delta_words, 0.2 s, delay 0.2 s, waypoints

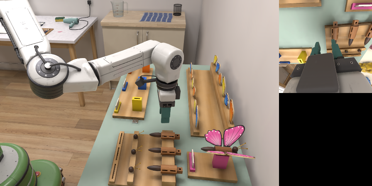R 80 531 641, -1 100 0, 3 0 -100, 40. Base. Camera 638, -1 56 83, 100 2 0

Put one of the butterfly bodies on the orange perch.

R right 10 down 24 near 38 cw 6 B500500500
